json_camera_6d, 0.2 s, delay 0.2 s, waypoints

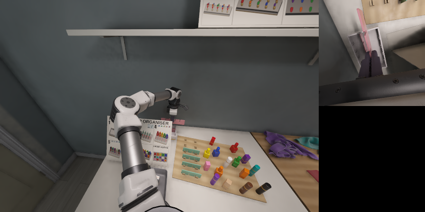R 98 104 781, 1 82 57, -16 56 -81, 2. Base. Camera 712, 0 -82 -57
{"arm": {"position": [0.098, 0.104, 0.781], "rotation": [0.987, 0.084, -0.139, -0.162, 0.559, -0.813], "gripper": 0.002}, "base": [0.000, 0.000, 0.000]}

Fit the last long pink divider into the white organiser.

{"arm": {"position": [0.044, 0.148, 0.822], "rotation": [0.987, 0.085, -0.135, -0.159, 0.560, -0.813], "gripper": 0.000}, "base": [0.000, 0.000, 0.000]}
